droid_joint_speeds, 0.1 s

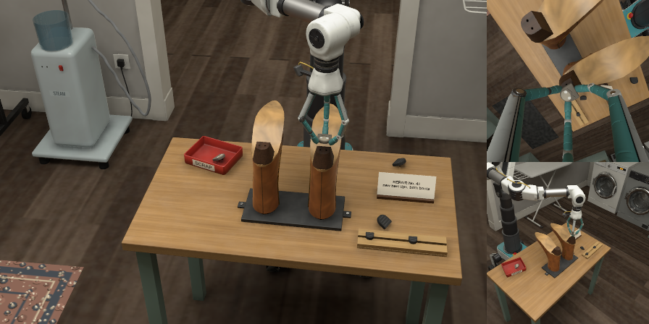R joints 79 3 -79 54 74 -91 -68, 713 12 276, 0 0 -100, -45 89 0, 29, tips 0 -20 198, 19 12 199, -18 11 199. Torso joints 468. Base. Camera 2132 41 1244, -80 -13 -59, -14 99 -4

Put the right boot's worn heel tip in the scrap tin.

[0.04, 0.00, -0.10, -0.03, 0.10, 0.06, 0.00, 0.92, 0.000, 0.000, 0.000, 0.000, 0.000, 0.000, 0.000, 0.000, 0.000, 0.005, 0.000, 0.000, 0.00]
